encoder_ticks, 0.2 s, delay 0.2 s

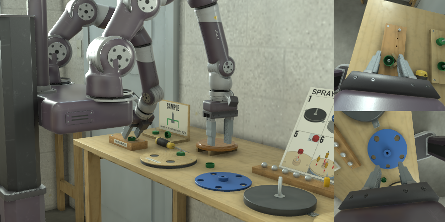R joints 8 30 21 110 0 18 -89, 403 -237 128, 0 0 -100, -99 14 0, 48. L joints -10 38 50 79 -65 44 -19, 404 269 55, -2 65 -76, 100 1 -1, 46. Torso joints 824. Base. Camera -526 -1237 447, 58 80 -17, 81 -59 1
2138,2388,2290,3302,2044,2258,1031,48,1929,2479,2621,2946,1309,2553,1833,46,824,0,0,2048

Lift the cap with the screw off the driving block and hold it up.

2138,2388,2290,3301,2044,2258,1031,48,1930,2478,2621,2947,1308,2552,1833,24,824,0,0,2048
